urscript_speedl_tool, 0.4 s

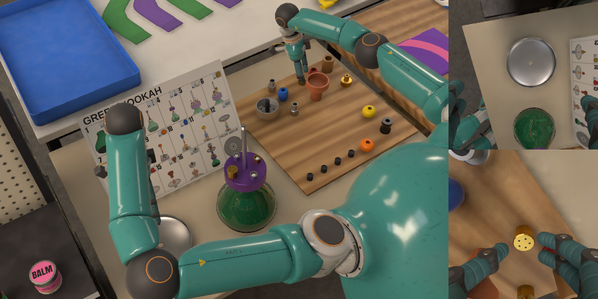R 191 1182 1308, 24 97 -2, 7 0 100, 32, tips 0 -25 146, 12 24 147, -12 24 146. L -228 958 690, -1 100 0, -31 0 95, 126, tips 0 75 145, 12 -74 147, -12 -74 147. Base. Camera 1231, -4 76 65, 100 5 0

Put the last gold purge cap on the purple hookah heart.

speedl(in_tool([0.008, -0.001, 0.034, 0.00, 0.00, 0.00]), a=5) # right
rq_move(189) # right
set_thumb([0.000, 0.000, 0.000]) # right
set_index([0.000, 0.000, 0.000]) # right
set_middle([0.000, 0.000, 0.000]) # right
speedl(in_tool([0.000, 0.000, 0.000, 0.00, 0.00, 0.00]), a=5) # left
rq_move(0) # left
set_thumb([0.000, 0.000, 0.000]) # left
set_index([0.000, 0.000, 0.000]) # left
set_middle([0.000, 0.000, 0.000]) # left
set_base([0.000, 0.000, 0.000])
